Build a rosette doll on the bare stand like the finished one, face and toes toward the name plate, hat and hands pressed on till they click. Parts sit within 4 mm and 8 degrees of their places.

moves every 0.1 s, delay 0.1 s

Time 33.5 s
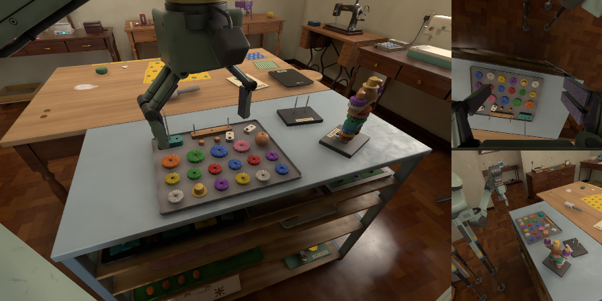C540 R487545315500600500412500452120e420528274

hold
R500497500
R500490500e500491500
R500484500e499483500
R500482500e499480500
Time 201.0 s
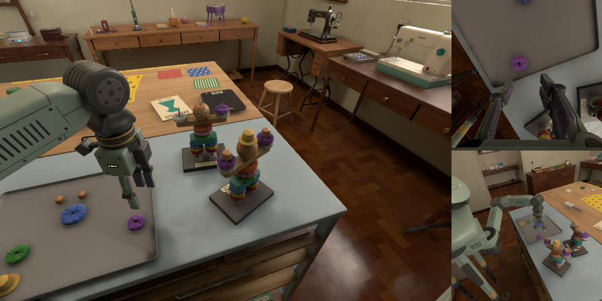C540 R443600324500600500504500600050e400555244

R491515494
R497507497
hold
hold
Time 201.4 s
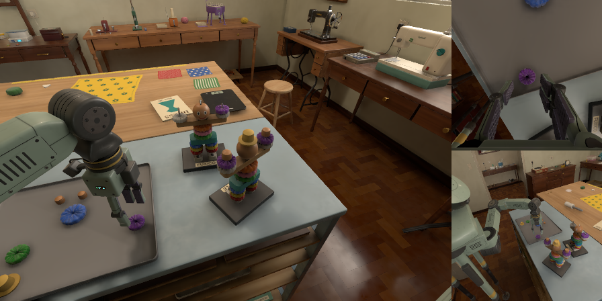C540 R440605321500600500503500600050e399557242

hold
hold
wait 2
R499509500
R499519500
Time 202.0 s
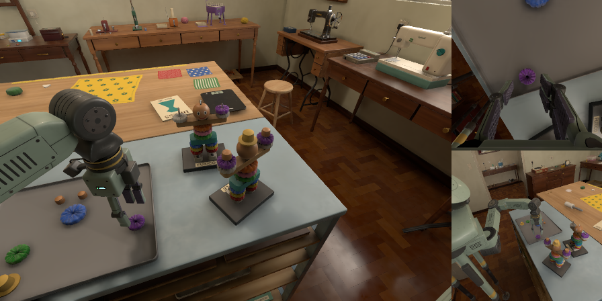C540 R440606321500600500503500600050e399557242

R499522500
R500519500
R500516500
R500512500
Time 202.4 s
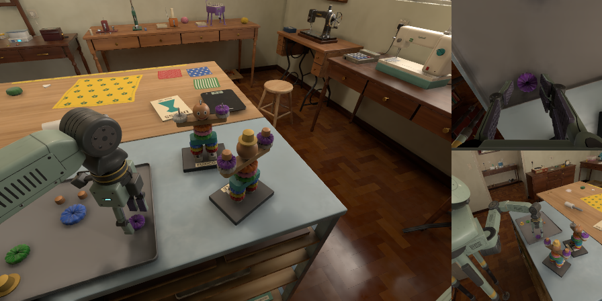C540 R439615321500600500503500600050e398561242

R500506500
R500502500
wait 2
R500500500500500500476
hold
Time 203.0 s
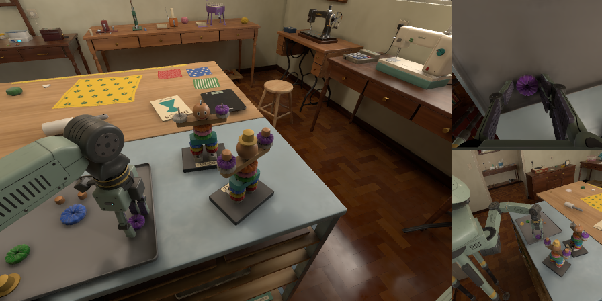C540 R439617321500600500503500600050e398562241

hold
hold
hold
hold
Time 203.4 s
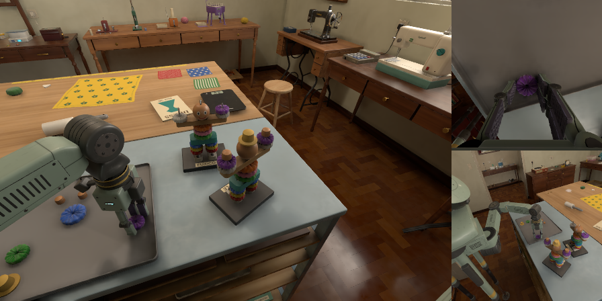C540 R439617321500600500503500600039e398562241

hold
hold
R500492501e500500501
R501477502
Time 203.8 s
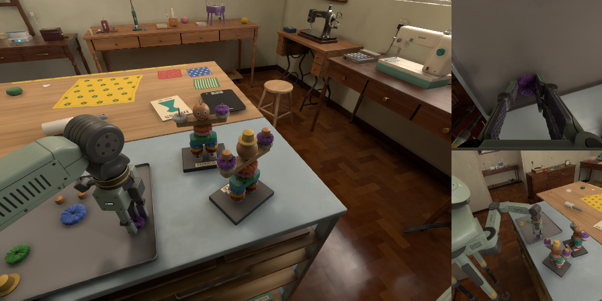C540 R439616321500600500503500600031e398562242

R504461509
R509450520500500500495
R514445529
R517448534
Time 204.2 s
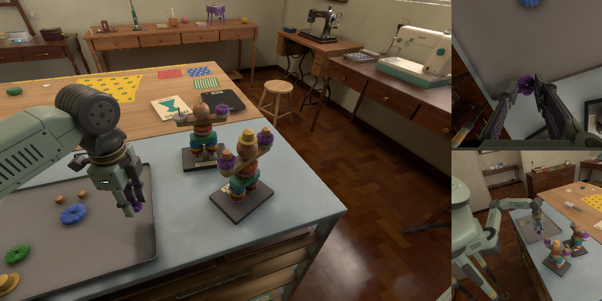C540 R442598327500600500503500600029e402551251

R519450539e518473544
R521451543e522475548
R522456545
R523460547
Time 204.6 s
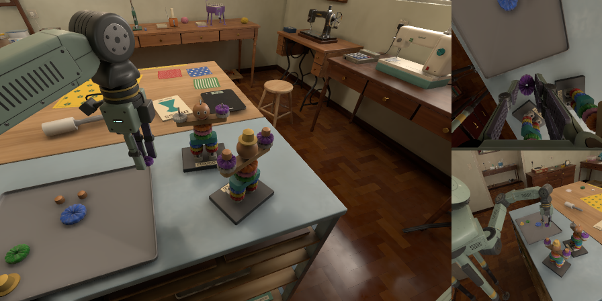C540 R450577344500600499503501600029e411539270

R525465550
R527471554
R526481553
R523491549
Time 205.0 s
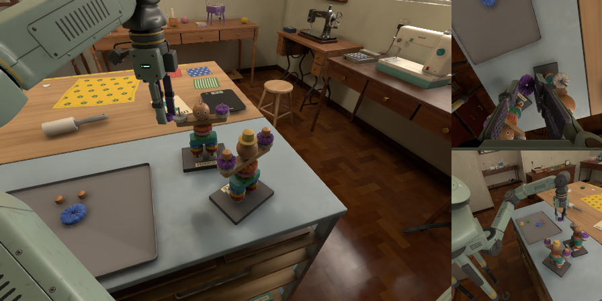C540 R461562366501600499503501600029e428533292

R518501539
R510511523
R504514511
hold
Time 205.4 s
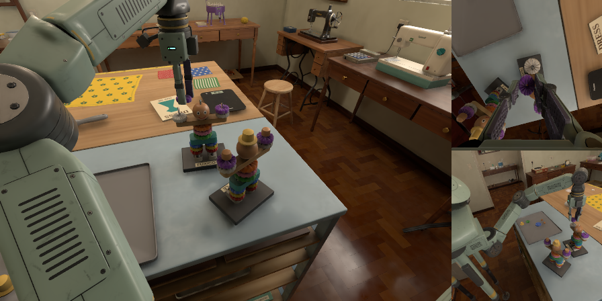C540 R468564379500600499503501600029e436534302

hold
hold
hold
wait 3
R491502503
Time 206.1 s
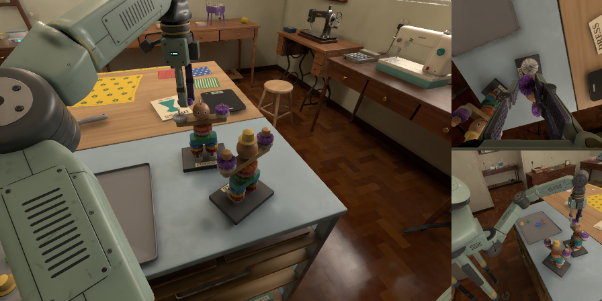C540 R468565380500600500503500600029e436535302

R483503505
R484504504
R491505502
R497506501
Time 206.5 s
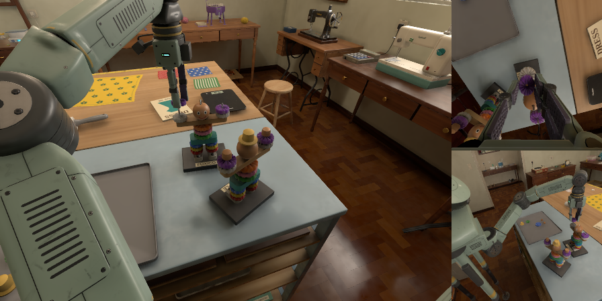C540 R462566382500600500503500600029e435536301

R499508501
R500511500
R500514500
R500513500
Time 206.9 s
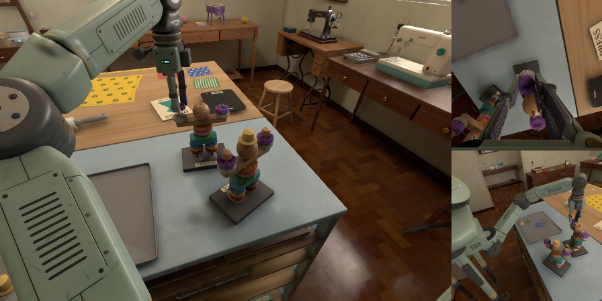C540 R462571382500600500503500600029e433538301

R500511500
R500506500
hold
R500500500500500500490
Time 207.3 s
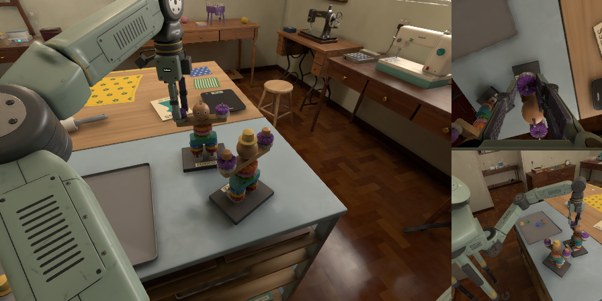C540 R462574382500600500503500600035e432539301

R500500500500500500490
hold
hold
hold
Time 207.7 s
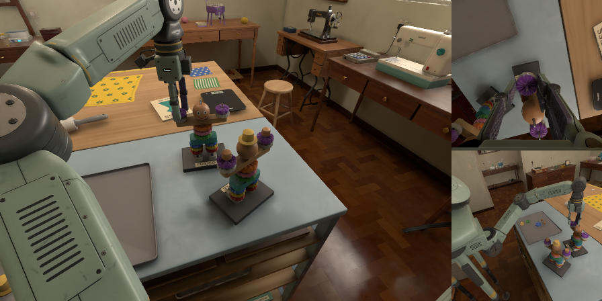C540 R462574382500600500503500600039e432539301

hold
R500500500500500500511
hold
hold
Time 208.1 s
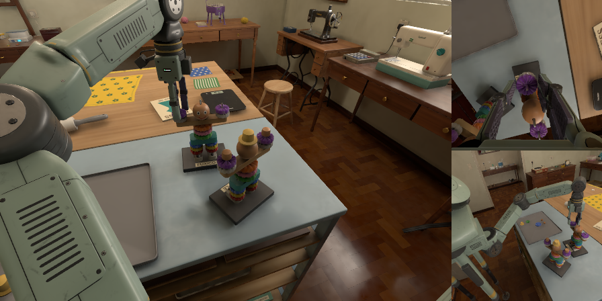C540 R462574382500600500503500600049e432539301

hold
R499493499
R498481497
R490475486500503500500
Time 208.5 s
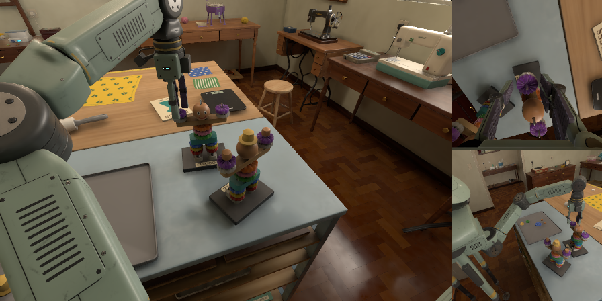C540 R462570381500600500503500600050e432537301

R477478471500508500500e481493476
R465486458500512500500e468499463
R459495451500516500500
R457504448499518500500
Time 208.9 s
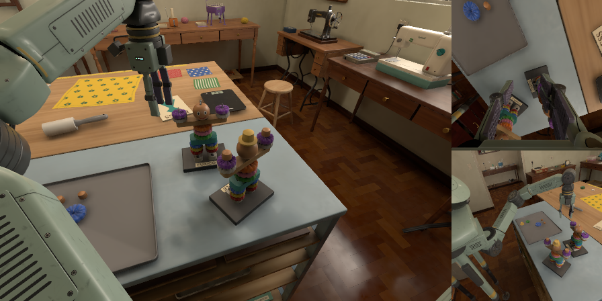C540 R448564365500600501520499598050e421536286

R458508448499519500500
R459511449499520500500
R458515448499521500500
R459518450499521500500e480514444
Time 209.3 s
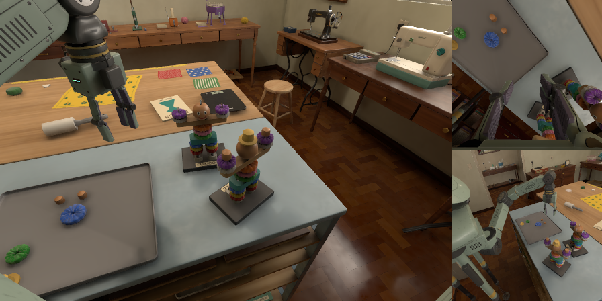C540 R431569343499600501547500588050e407543263

R458521449499521500500e484514441
R459523449499521500500e490512440
R461525451499521499500e496510441
R461528452499521500500e501509443
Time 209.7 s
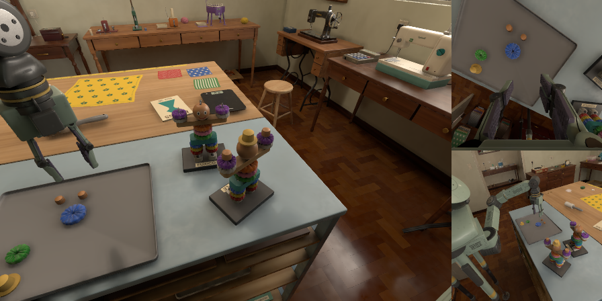C540 R413578322500600501572500569050e403548237

R461530453499521500500e505508444
R462531454500520500500e507512449
R463532454500518500500e511510451
R466532457499516500500e510514458
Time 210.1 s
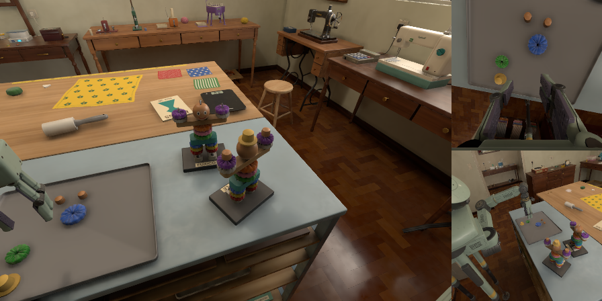C540 R397592302500600501589500546050e406553214

R469530461499514500500e509516465
R476527471500510500500e510507474
R484522480500505501500e509500482
R491513490e505500490
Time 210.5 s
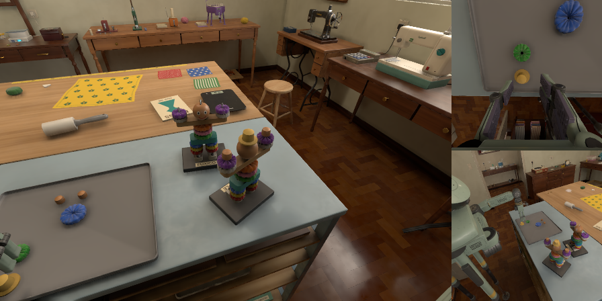C540 R386603288500600500595500532050e410557202

R497505497
hold
hold
R500500500
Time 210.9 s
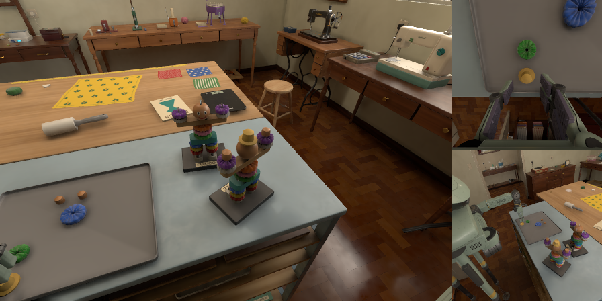C540 R386605287500600500595500532050e410557201

hold
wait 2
R499511500500500500484
R499522500
R499524500
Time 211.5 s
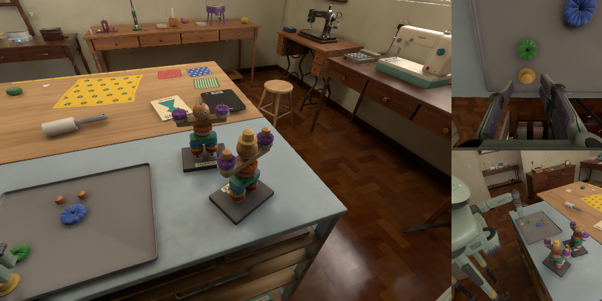C540 R385608287500600500595500532047e409559201

R500517500
R500509500
hold
hold
